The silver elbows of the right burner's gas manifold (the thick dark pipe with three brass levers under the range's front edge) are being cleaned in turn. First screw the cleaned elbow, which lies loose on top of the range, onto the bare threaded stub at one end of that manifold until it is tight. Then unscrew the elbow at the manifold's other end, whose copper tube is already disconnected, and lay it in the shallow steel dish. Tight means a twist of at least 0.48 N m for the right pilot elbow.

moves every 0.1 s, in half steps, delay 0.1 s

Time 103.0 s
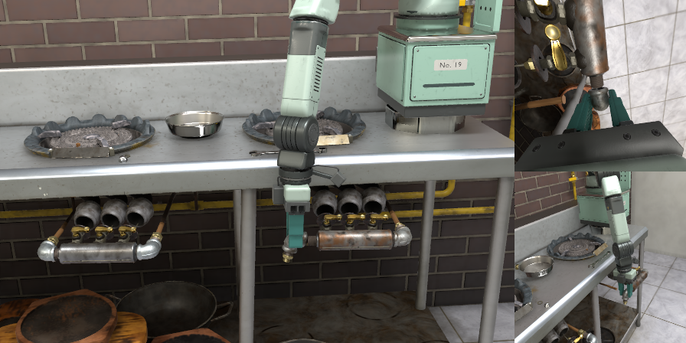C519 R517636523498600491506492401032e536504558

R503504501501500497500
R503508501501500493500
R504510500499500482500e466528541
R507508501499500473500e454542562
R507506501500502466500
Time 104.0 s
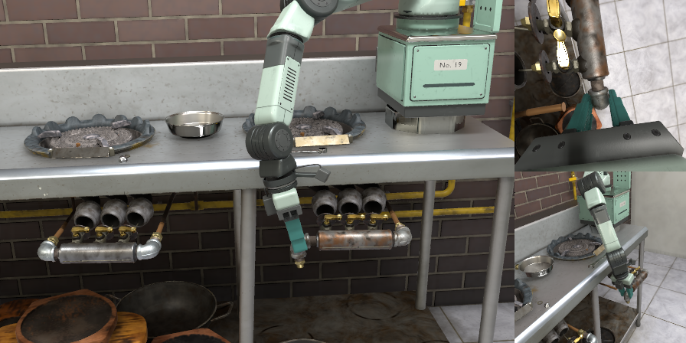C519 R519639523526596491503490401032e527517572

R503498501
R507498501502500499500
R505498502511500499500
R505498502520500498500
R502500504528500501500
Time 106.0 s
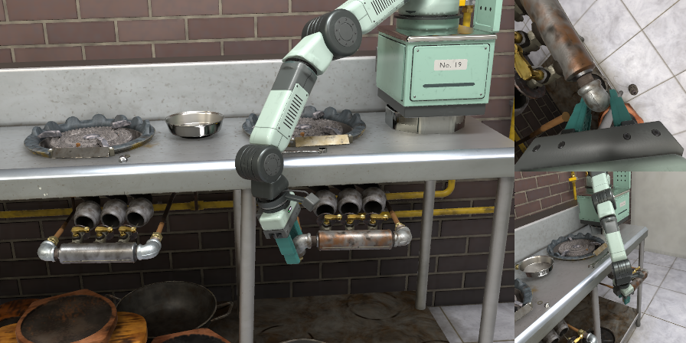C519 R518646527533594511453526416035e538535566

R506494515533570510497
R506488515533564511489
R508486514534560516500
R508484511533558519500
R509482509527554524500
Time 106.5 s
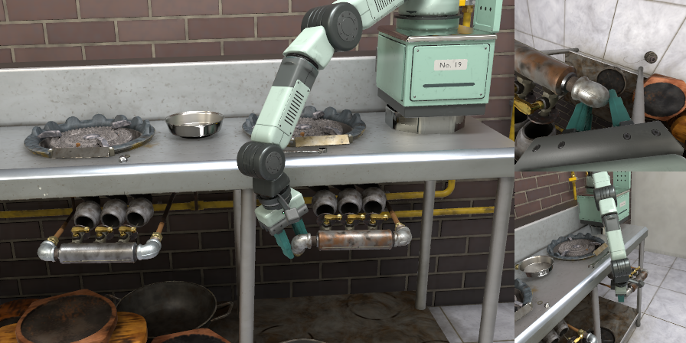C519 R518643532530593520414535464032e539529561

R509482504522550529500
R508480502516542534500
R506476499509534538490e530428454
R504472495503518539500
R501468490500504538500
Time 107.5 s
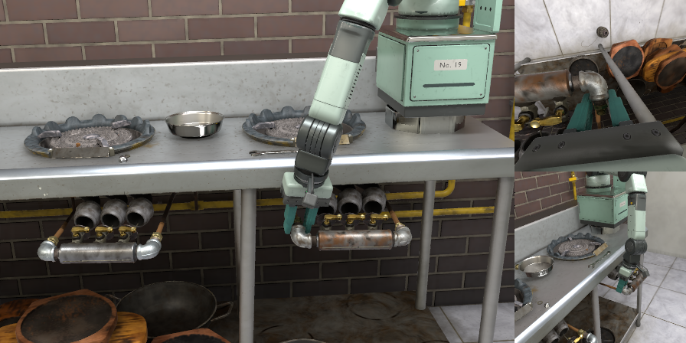C519 R517632531476594523405482476031e562504538

R498486471510432506510
R498490471515428499503
R497494481520426496500
R498496483524424494500
R490496482523424492500
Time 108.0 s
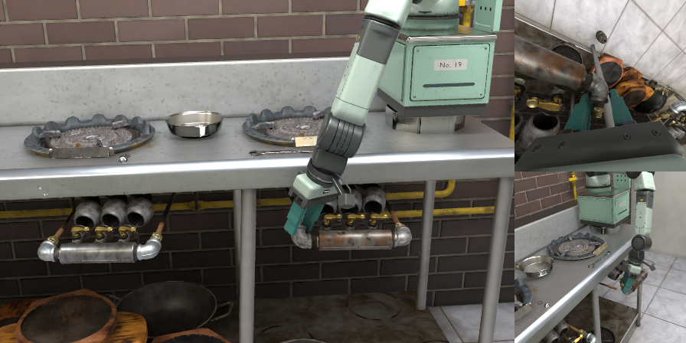C519 R518630526465592518437491423036e569503535

R490498485527424490500e480496509
R492500486527424490500
R495500487527424490500
R498502488528426489500
R498502488527426487500
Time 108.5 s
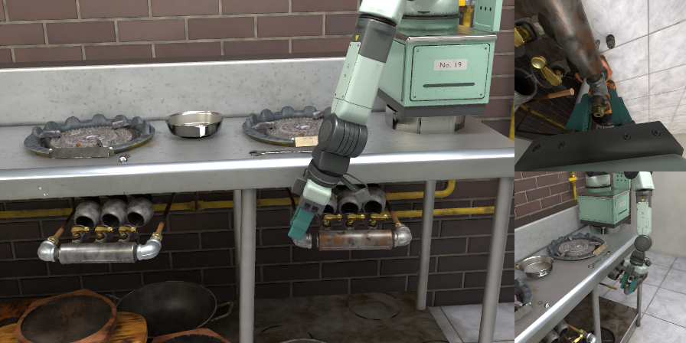C519 R516630523462591515498516401035e565502537

R501502488527426487500
R501502488527424487500
R503506489526426486492
R502506487528426485500
R503506489525432487500
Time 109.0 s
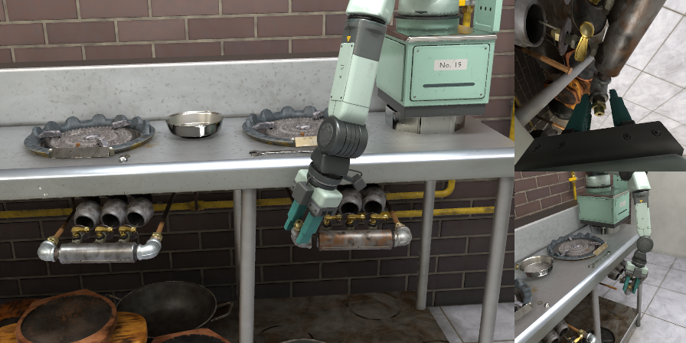C519 R517631520464592513561534428032e558503541

R502504495516458491500
hold
R498502501502498499494
hold
hold
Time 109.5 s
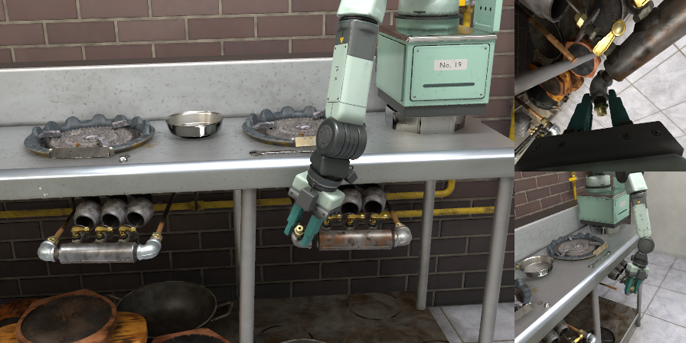C519 R517631519466593513575536444031e555503542

hold
R501506497507474492500
R502510492516448482500
R503516489517436477500
R503518489514440472505
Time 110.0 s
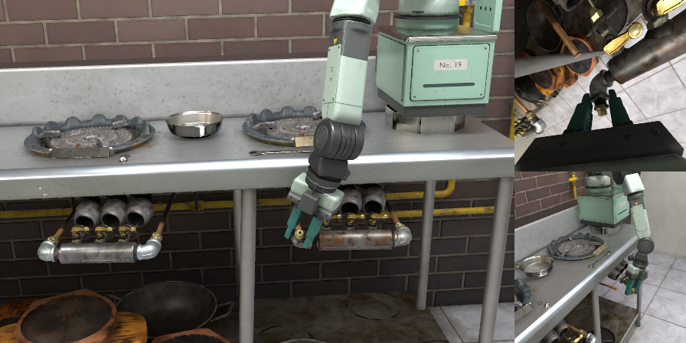C519 R518633517471595512590531470031e549505546

R503522489510452467504
R503528489505462463500
R504528491500476462500
R506528494499490460500
R505528497499506460500
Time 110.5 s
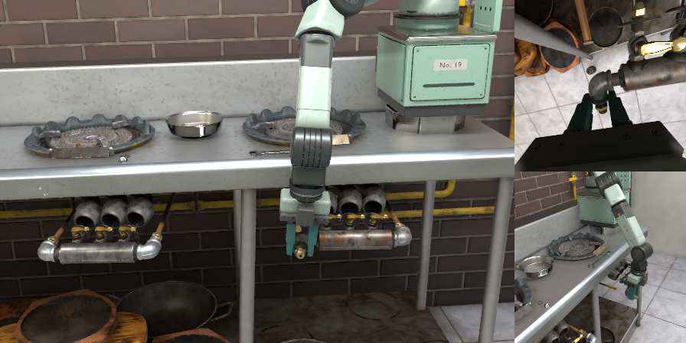C519 R518639516499599512600501499030e536520560

R506530499499520464500
R505528504498532471500
R504526507499544478510
R503524510503554485503
R501522511508564489500
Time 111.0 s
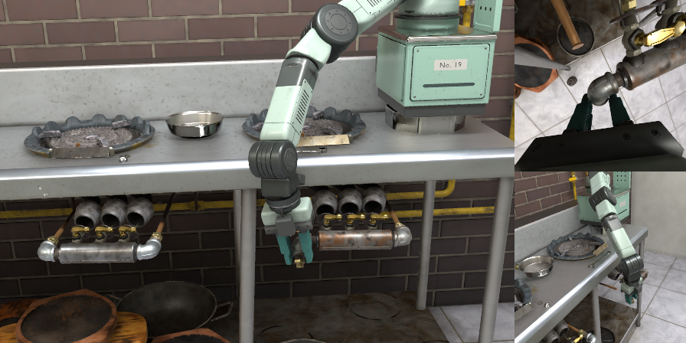C519 R519644518526596509592478468039e538536566

R499518514512570493500
R496508514517572498500
R492506515523572501500
R491502516526574502500
R492500515526574502500
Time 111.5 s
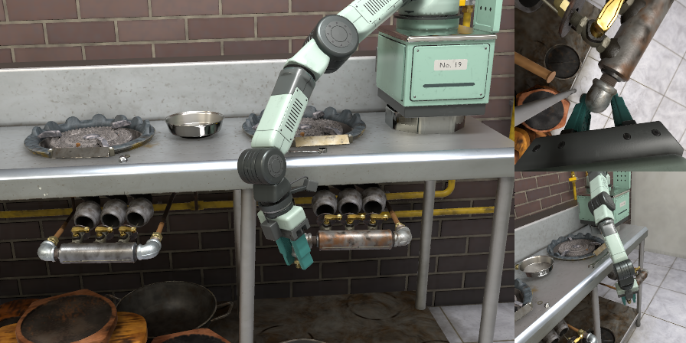C519 R518647521532594505553486417036e538540568

R495500516527574504500
R494500515528576505500e489492508
R497498515528574505500
R500498516530576504500
R501496515530572504500
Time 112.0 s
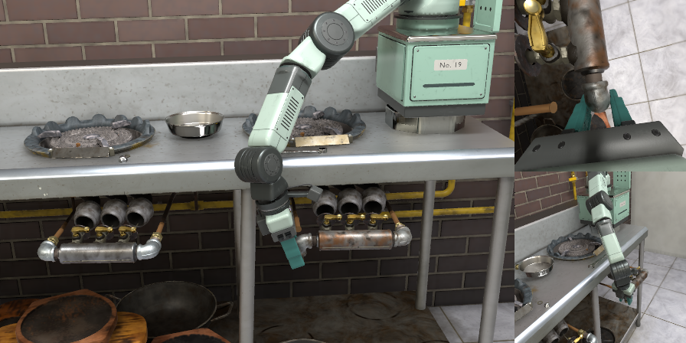C519 R518647525533594507489511401035e536538570

R501496515532572505500
R503496514533572507500
R504494516534570509500
R506492515533566510489
R507488517533564511500
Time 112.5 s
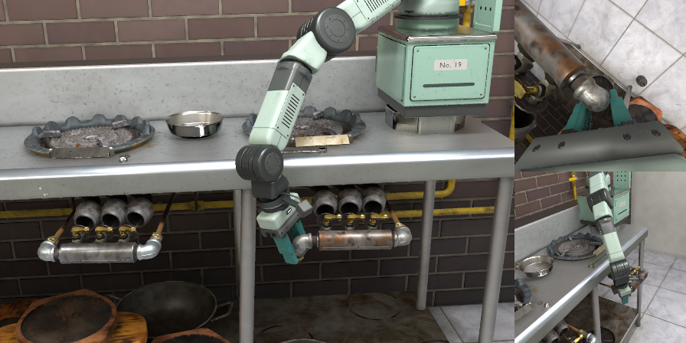C519 R518646529533594513433533433035e536534567

R507486517533562514500
R505484513530556518500
R506484511529554523500e500458479
R506482506522550529500
R505482504516544534500
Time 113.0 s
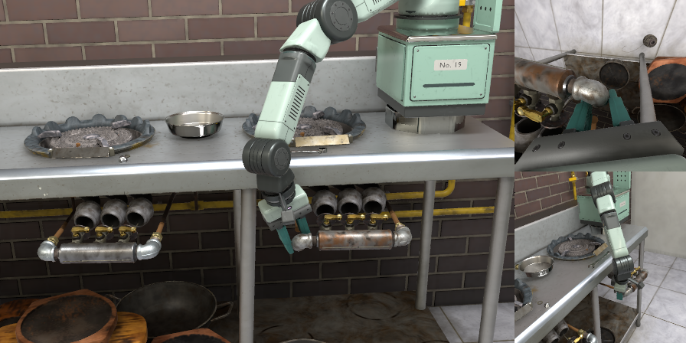C519 R519641533525594522406529482032e536524563

R505478502509532538500
R504474498504520541490
R503470494500504538500
R501472490498494535500e569442435
R503480489498490522504e555464454
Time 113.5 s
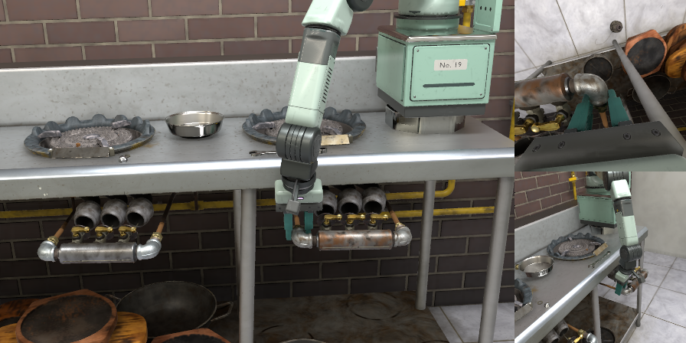C519 R518636533494597524400495497030e547507549

R502490492e525484479
hold
hold
hold
hold
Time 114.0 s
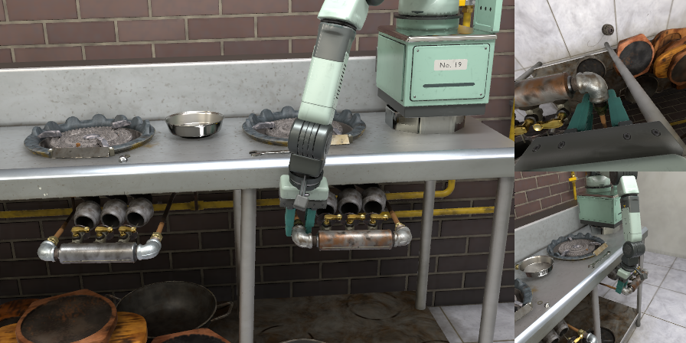C519 R518635533491597524400492496030e549506546

R503488489499484510500e539486472
R501480481499466519500e577480449
R500478475503450519500e586484449
R498482476508440514500e570492462
R498486476511432508500e550494475
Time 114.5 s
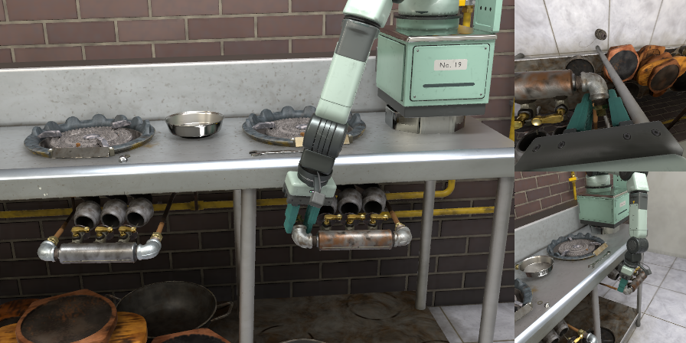C519 R517631530474594522408482467032e563503538

R500490475515428503510e534496484
R500492475520426498503e520498491
R501494477521424493500e509496495
R499496482524424489500e498496501
R498500488527424490500e491498505
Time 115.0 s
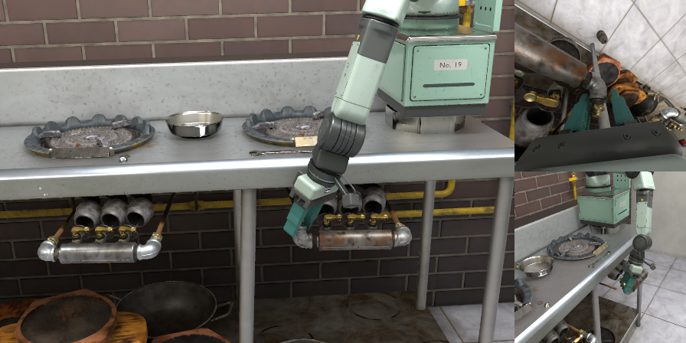C519 R518630525464592517446495416035e567502536

R495500487527422490500
R498502488527424487500
R498502488527424487500
R498502488527424487500
R501504488527424487500
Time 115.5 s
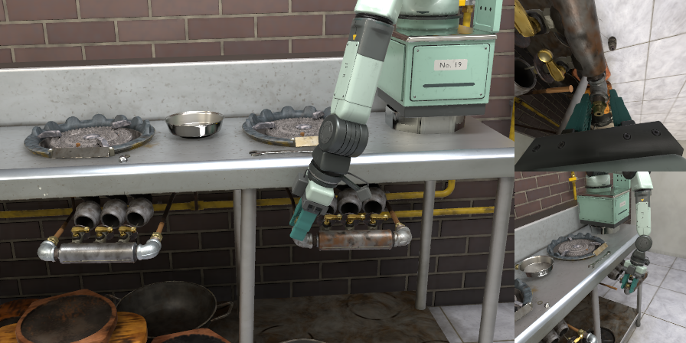C519 R517630522463592515511520403035e562502538

R501504488527426487500
R503506489527428487500
R503506489526426486492
R505508488525428484500
R503508489524430482500
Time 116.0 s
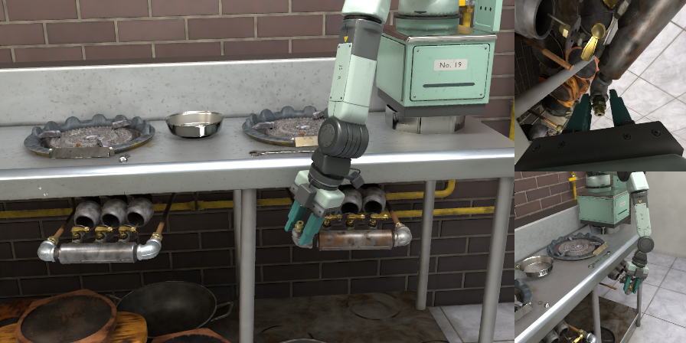C519 R517631519465593513570535438032e555503542

R505512488521434480500
R503514489517438477500
R503518489514442472500
R503522489511450469494
R506526490506462465500
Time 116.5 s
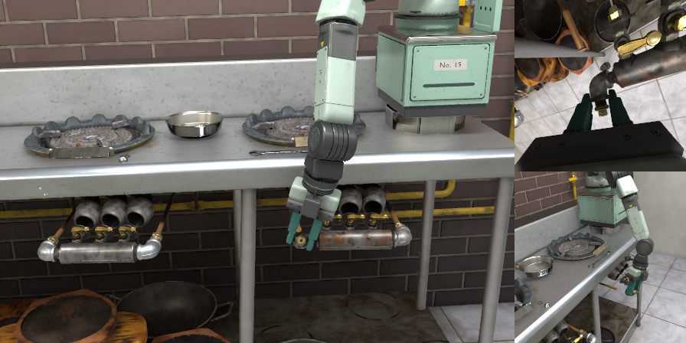C519 R518635516479597512597522488031e543509552

R507528492501474461510
R506530494499488460508
R507526496498502462500
R501514502498504476500
R499494498500502491500
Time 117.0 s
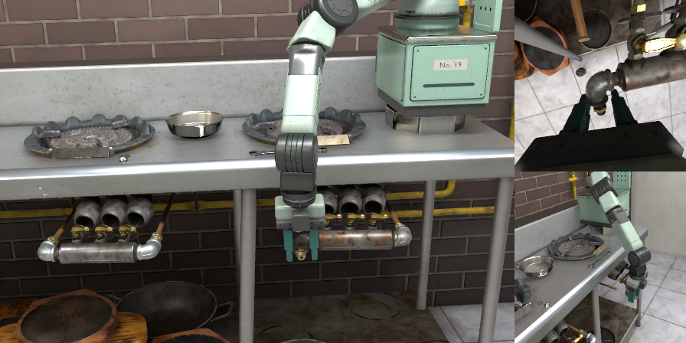C519 R520641515509599511600491497039e535526563

R499474489
R496462484500500504500
R489462476504496520500
R489472472509490534500
R493482479508492527500e531480460
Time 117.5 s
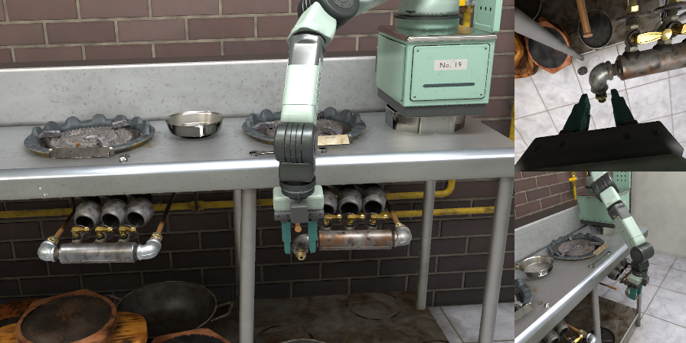C519 R518633511496599514600504500039e539518557

R496492493
hold
hold
R503498494500500500461
R507494487
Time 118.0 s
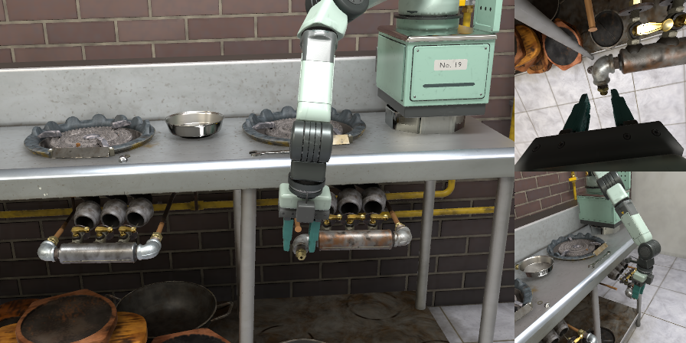C519 R518632509491598516600509501039e540517556

R511494483
R508498485
R506510494
R500522504
R499532507
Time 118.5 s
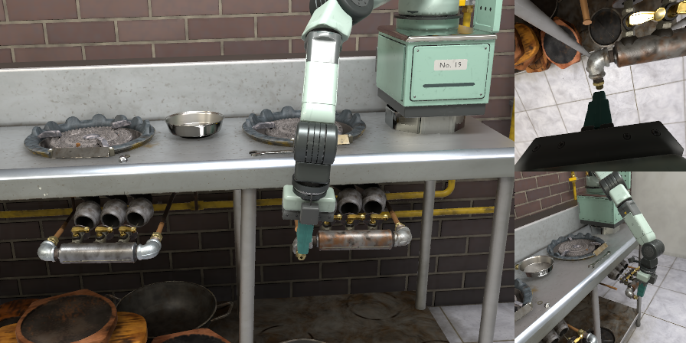C519 R519633507492598516600508501000e542519554

R499536507
R501532506503500501500
R499528507
R500526509507500501500
R499524512509500500500
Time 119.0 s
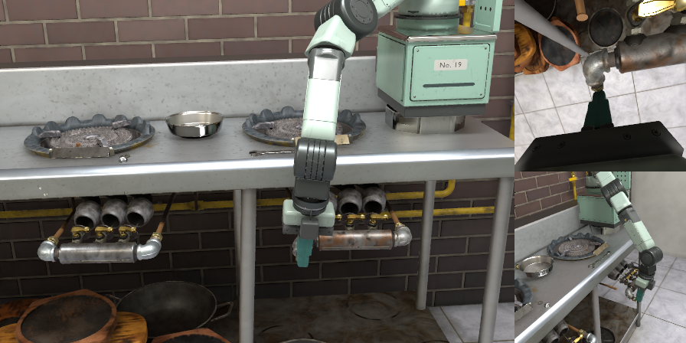C519 R519641509491598518600509502000e545528554

R501524515509500500500
R499522519509500500500
R499518519509500500500
R500512516507500501500
R500510516507500501500
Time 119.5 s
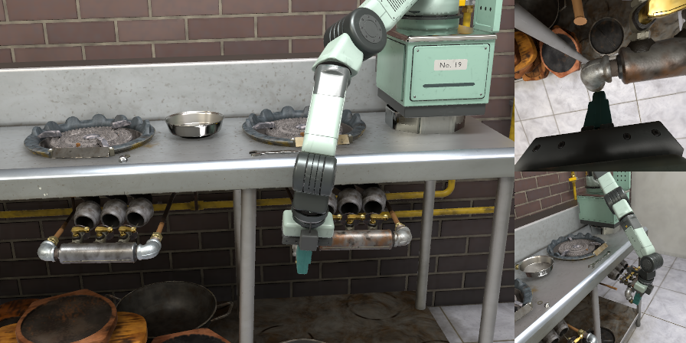C519 R519646512492596525600508502000e550536554

R501510518507500501500
R501508518507500501500
R500506516
R500504516
R499504514
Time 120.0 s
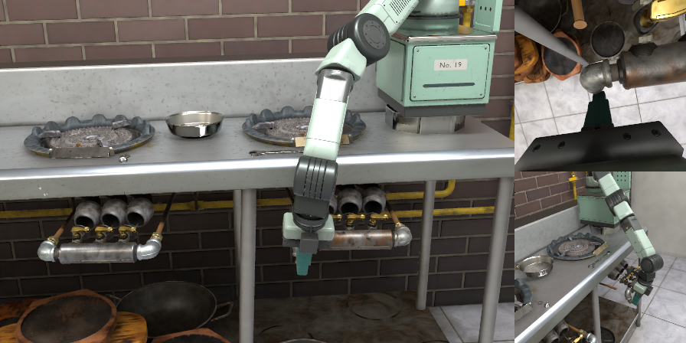C519 R519647514491596527600509503000e551538554

hold
R499502512504500500500
hold
hold
R502494504
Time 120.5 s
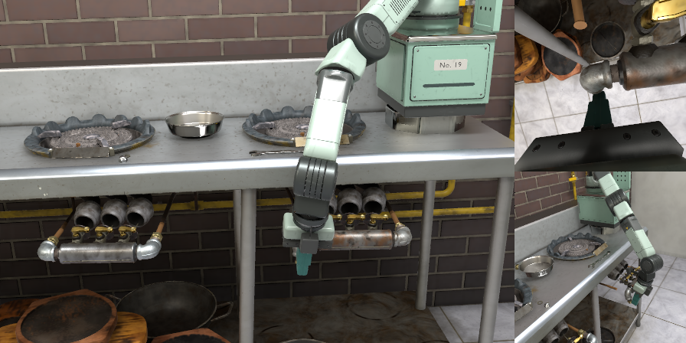C519 R519647514491596528600508503000e551538554

R505484493504498500500
R521460480512488501500
R540438469518474504500
R565430476529454507500
R584428486538440507500
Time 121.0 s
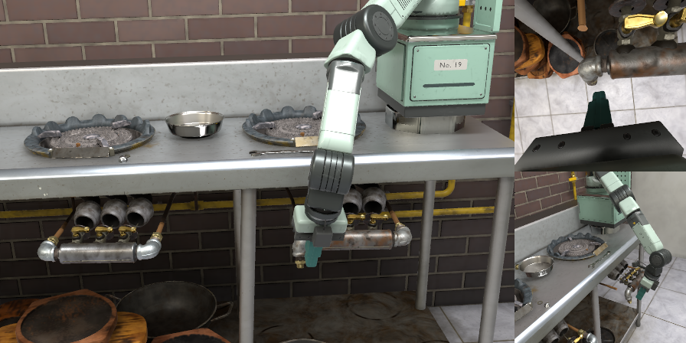C519 R527636509483591537597510522000e556530547

R600446496543432508500
R612462501546428509500e589476450
R618478504546426509500
R618482504546426509500
R617482502546428509500
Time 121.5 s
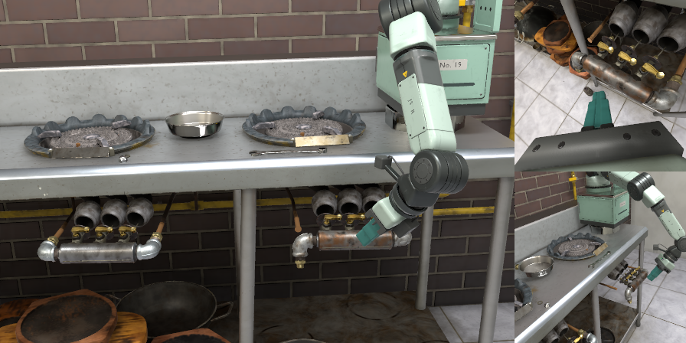C519 R555627509448572547564496577000e578523534

R619486506546428509500
R610498518542434507500
R601516536538438507500
R584532554533446507500
R572544570531452506500e570538512
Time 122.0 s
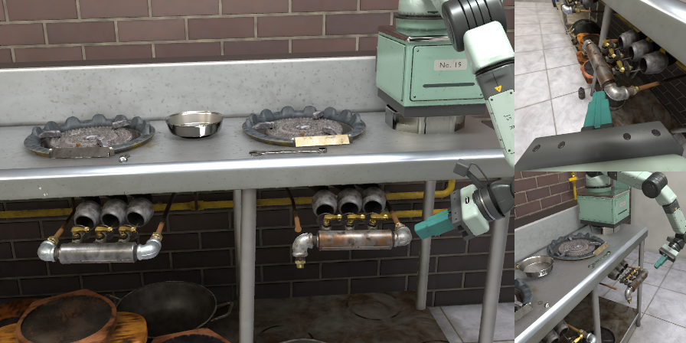C519 R582628516421552531514467593000e606527531

R539546577521468505500
R511544576510482501500
R494534560
R491522541
R494512522
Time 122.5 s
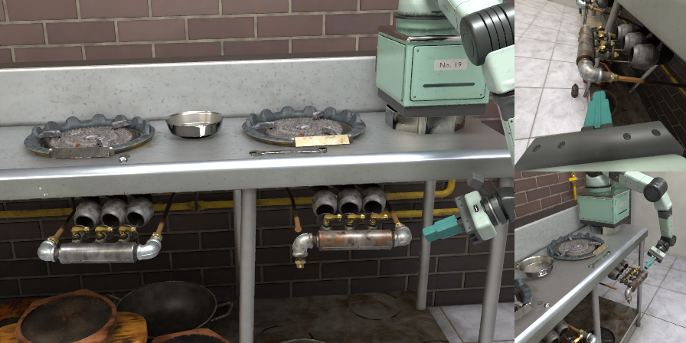C519 R586638532415548522500458591000e611533534

hold
R498500501
hold
R496502502
R482510505
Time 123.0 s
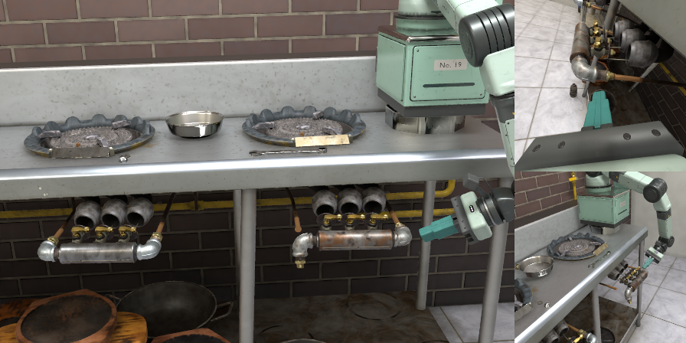C519 R585639533415548522500458591000e611533534

R464520508
R455522509
R460520510
R473508508
R486496503
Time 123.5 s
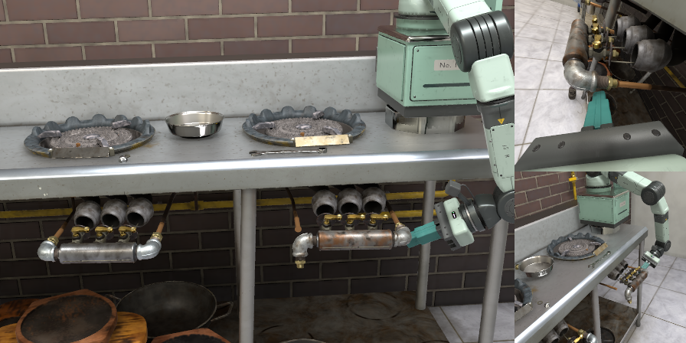C519 R576643536415548522500458591000e606536535

R496486500
R499482503
R500478504501500502500
R501472506
R500468504e493476492
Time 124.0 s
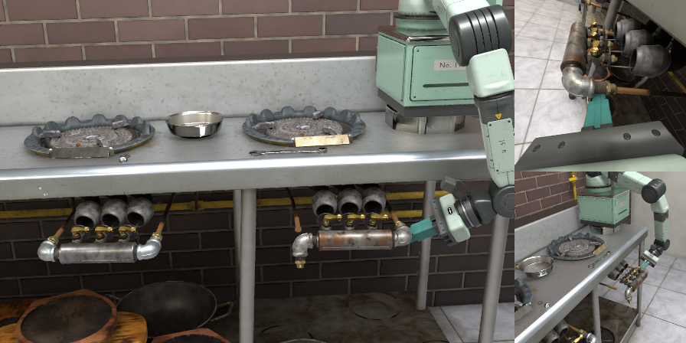C519 R575640536416550521499458591000e605532533

R500466504
R498464501
R499462498
R496458488
R494456481
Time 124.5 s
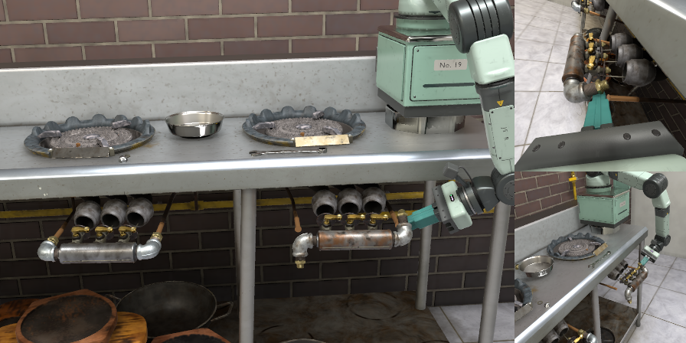C519 R576631535415549522500458591000e604525531

R486454458
R480460438
R476478427
R475496425
R481528431
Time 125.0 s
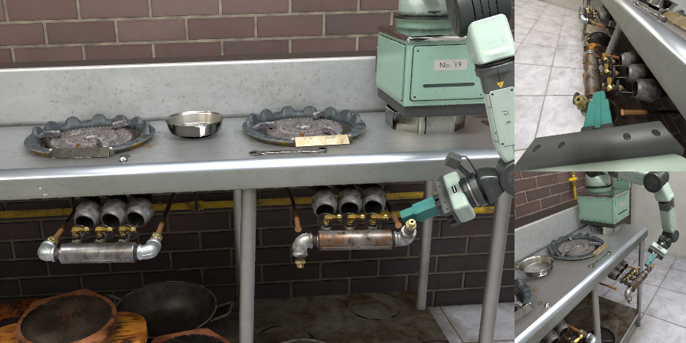C519 R571624520415548523500458591000e601520530

R486550437
R493570458
R498580480
R504582507
R508572527
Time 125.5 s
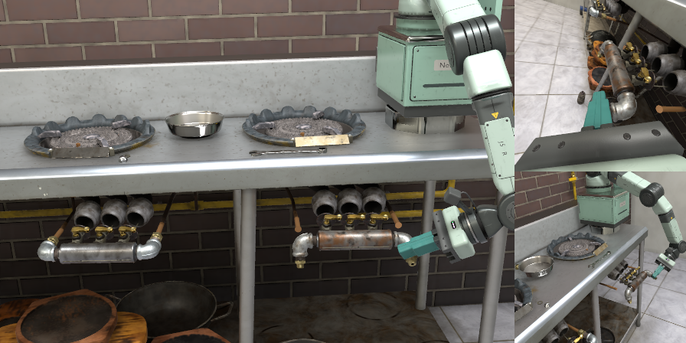C519 R569640512415547523501457590000e605542537

R517556552
R521540568e500510504
R517522552
hold
hold
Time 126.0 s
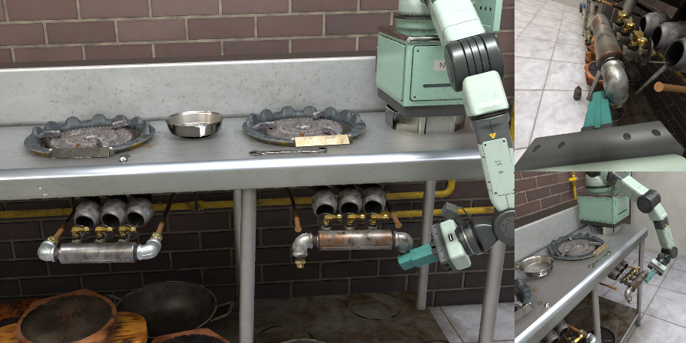C519 R572649523415548522500458591000e606547539

hold
hold
Re517496498
Re533494498
R500500500e543494499
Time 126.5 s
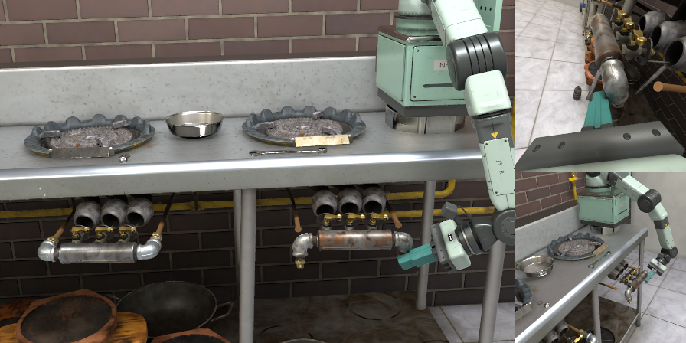C519 R572649523415548522500458591000e609546539

Re544494501
Re543496504
R507496517
R515490544e534470491
R520474562
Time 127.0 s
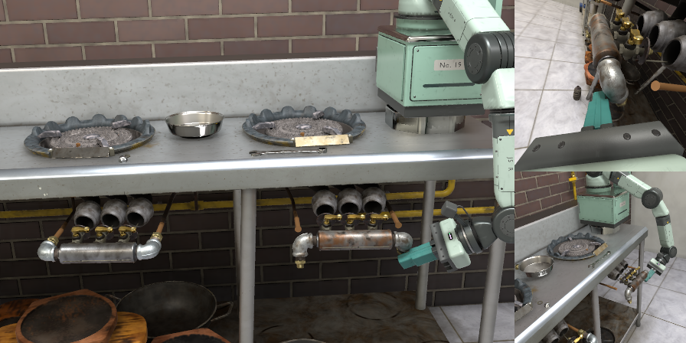C519 R573649527415548522500458591000e619543539

R516452559
R511436542
R507428521
R500428500
R494432481
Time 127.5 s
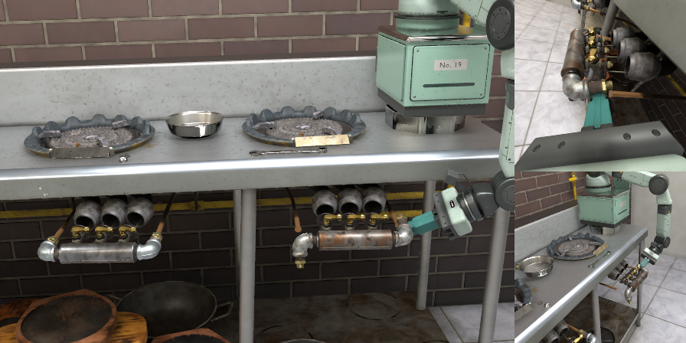C519 R576633536415548522499458591000e625524533

R487444459
R482456437
R477474424
R474492423
R479520432
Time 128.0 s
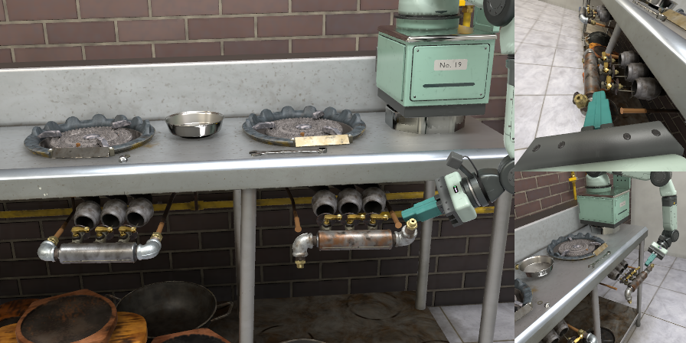C519 R572624521415548523500458591000e620518531

R484548438
R492568456
R497580477
R501580502
R507574526
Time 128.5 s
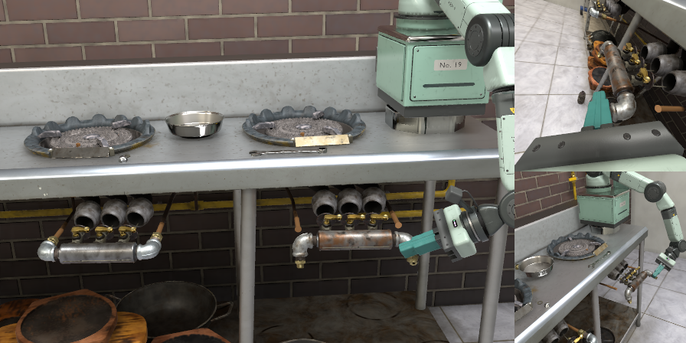C519 R569640512415548523501458591000e615540537

R515560549
R520540571
R522520574
R522502561
R515492544
